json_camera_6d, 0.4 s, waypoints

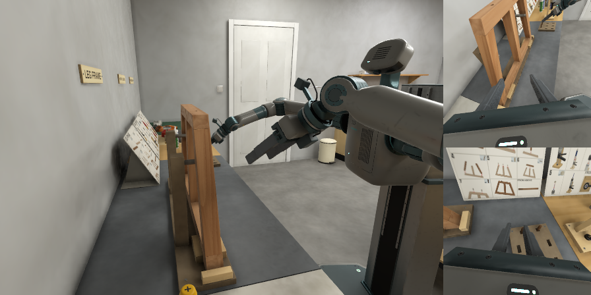R -133 20 1477, -76 62 21, 6 -26 96, 34. L 108 23 648, -51 48 71, 77 -13 63, 72. Base. Camera 514, -1 -97 -26
{"right": {"position": [-0.133, 0.020, 1.477], "rotation": [-0.652, -0.741, -0.162, 0.058, -0.261, 0.964], "gripper": 0.034}, "left": {"position": [0.108, 0.023, 0.648], "rotation": [-0.394, -0.867, 0.306, 0.767, -0.127, 0.629], "gripper": 0.072}, "base": [0.000, 0.000, 0.000]}

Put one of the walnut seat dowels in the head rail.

{"right": {"position": [-0.167, 0.034, 1.509], "rotation": [-0.639, -0.764, -0.089, 0.177, -0.258, 0.950], "gripper": 0.034}, "left": {"position": [0.128, 0.075, 0.615], "rotation": [-0.430, -0.860, 0.274, 0.715, -0.140, 0.685], "gripper": 0.072}, "base": [0.000, 0.000, 0.000]}
